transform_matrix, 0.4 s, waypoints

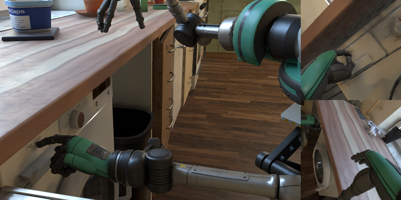R 449 -419 992, 0 0 -100, 100 0 0, 96, tips 15 -12 123, 21 106 124, 4 106 125, -13 107 122, -28 104 102. L 737 -177 751, 54 -55 -63, -44 45 -77, 0, tips 33 -78 94, 29 -110 121, 6 -40 64, -10 -38 58, -22 -38 55. Camera 870 398 1120, -49 -79 -36, -85 53 0
right matrix: -0.001 1.000 -0.001 0.449 1.000 0.001 0.000 -0.419 0.000 -0.001 -1.000 0.992; gripper: 0.096; thumb: 0.015 -0.012 0.123; index: 0.021 0.106 0.124; middle: 0.004 0.106 0.125; ring: -0.013 0.107 0.122; little: -0.028 0.104 0.102
left matrix: -0.713 -0.443 0.544 0.737 -0.702 0.454 -0.549 -0.177 -0.004 -0.773 -0.635 0.751; gripper: 0.000; thumb: 0.033 -0.078 0.094; index: 0.029 -0.110 0.121; middle: 0.006 -0.040 0.064; ring: -0.010 -0.038 0.058; little: -0.022 -0.038 0.055

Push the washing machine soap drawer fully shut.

right matrix: -0.001 1.000 -0.001 0.450 1.000 0.001 0.000 -0.420 0.000 -0.001 -1.000 0.992
left matrix: -0.711 -0.446 0.543 0.745 -0.703 0.455 -0.547 -0.185 -0.003 -0.771 -0.637 0.750; thumb: 0.033 -0.078 0.095; index: 0.029 -0.112 0.120
